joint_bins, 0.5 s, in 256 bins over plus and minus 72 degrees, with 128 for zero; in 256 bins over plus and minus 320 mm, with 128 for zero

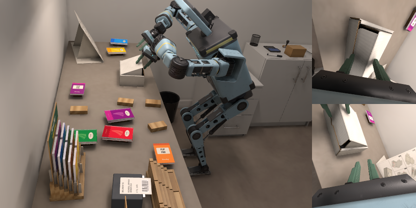R joints 170 58 -134 133 -128 37 6, 539 -189 151, 73 38 -57, 66 -15 74, 22. L joints 128 22 -84 110 64 -86 -5, 547 18 115, 54 -14 -83, 84 0 55, 55. Torso joints 310. Base. Camera 813 1677 882, -20 -82 -53, -98 17 10

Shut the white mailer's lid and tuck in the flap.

122 135 146 115 186 138 21 52 127 126 133 117 148 124 120 163 127 128 128 128
